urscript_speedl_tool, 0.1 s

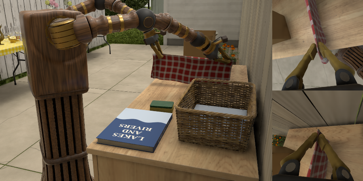R 448 305 1324, 80 55 24, -25 67 -70, 2. L 126 300 1452, 43 90 1, -33 17 -93, 2. Camera 1279, -1 32 95, 100 3 0

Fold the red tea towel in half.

speedl(in_tool([0.000, 0.000, 0.000, 0.00, 0.00, 0.00]), a=5) # right
rq_move(242) # right
speedl(in_tool([0.000, 0.000, 0.000, 0.00, 0.00, 0.00]), a=5) # left
rq_move(242) # left
